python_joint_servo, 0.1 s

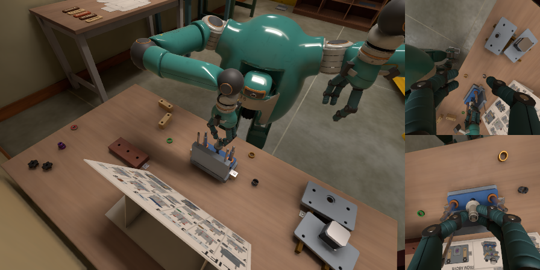R joints 95 48 -68 112 -86 93 -165, 393 -67 144, 0 0 -100, 35 94 0, 14, tips 0 -16 145, 12 15 147, -12 15 147. L joints 111 83 -59 121 -55 105 83, 320 224 333, -1 0 -100, 98 21 -1, 50, tips 0 34 146, 12 -33 147, -12 -33 146. Torso joints 472. Base. Camera 851 4 682, -63 -19 -75, -34 94 6
right.servo_j([1.650, 0.831, -1.189, 1.960, -1.497, 1.619, -2.876])
right.gripper.move(0.014)
right.move_thumb(0.000, -0.016, 0.145)
right.move_index(0.012, 0.015, 0.147)
right.move_middle(-0.012, 0.015, 0.147)
left.servo_j([1.940, 1.442, -1.028, 2.117, -0.960, 1.837, 1.455])
left.gripper.move(0.050)
left.move_thumb(0.000, 0.034, 0.146)
left.move_index(0.012, -0.033, 0.147)
left.move_middle(-0.012, -0.033, 0.146)
torso.move(0.472)
base.move(0.000, 0.000, 0.000)

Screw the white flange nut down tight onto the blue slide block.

right.servo_j([1.650, 0.831, -1.189, 1.960, -1.497, 1.619, -2.875])
right.gripper.move(0.000)
right.move_thumb(0.000, -0.011, 0.145)
right.move_index(0.012, 0.011, 0.147)
right.move_middle(-0.012, 0.011, 0.147)
left.move_thumb(0.000, 0.033, 0.145)
left.move_middle(-0.012, -0.032, 0.146)
